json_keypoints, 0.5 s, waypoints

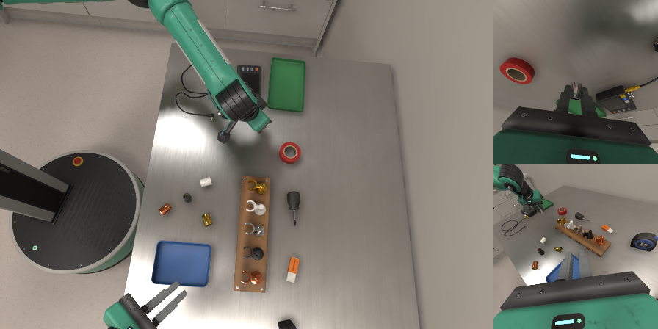R 662 -140 177, 45 73 -52, 86 -52 1, 12. L 719 349 53, 25 36 -90, -82 58 1, 21. Camera 746 -71 820, -3 33 -94, 96 26 6
{"right": {"points": [608.9, -227.6, 239.0, 648.8, -131.7, 176.8, 676.2, -148.3, 177.1]}, "left": {"points": [688.8, 304.9, 160.4, 702.6, 360.3, 52.9, 735.7, 336.8, 52.7]}}

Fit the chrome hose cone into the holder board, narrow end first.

{"right": {"points": [608.7, -227.5, 239.1, 648.6, -131.6, 177.0, 676.0, -148.1, 177.3]}, "left": {"points": [696.1, 324.0, 176.8, 679.7, 315.8, 57.8, 697.4, 306.5, 57.7]}}
